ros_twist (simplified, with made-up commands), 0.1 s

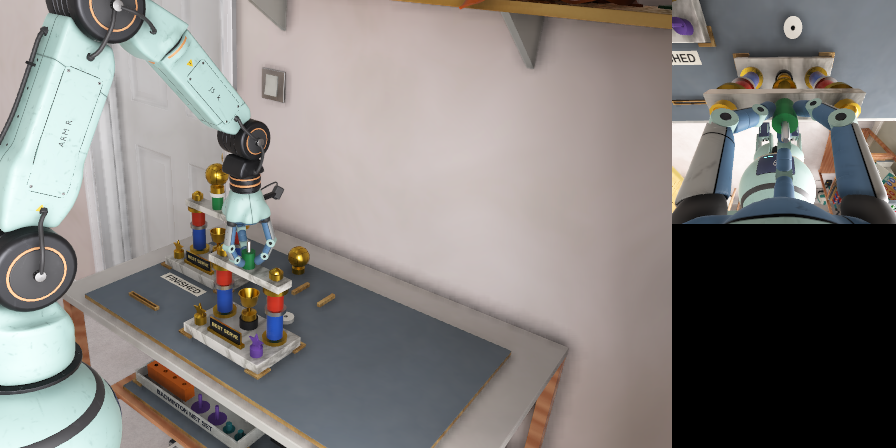R 394 -34 202, 3 -1 -100, -51 -86 -1, 22, tips 0 -19 146, 18 10 146, -16 9 146. Base. Camera -352 -782 754, 74 53 -41, 60 -80 6

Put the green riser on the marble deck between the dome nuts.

twist: {linear: {x: 0.000, y: 0.000, z: 0.000}, angular: {x: 0.00, y: 0.00, z: 0.00}}
gripper: {position: 0.028}
thumb: {thumb_x: 0.000, thumb_y: -0.026, thumb_z: 0.001}
index: {index_x: 0.020, index_y: 0.013, index_z: 0.001}
middle: {middle_x: -0.019, middle_y: 0.013, middle_z: 0.002}
cmd_vel: {linear: {x: 0.000, y: 0.000}, angular: {z: 0.00}}
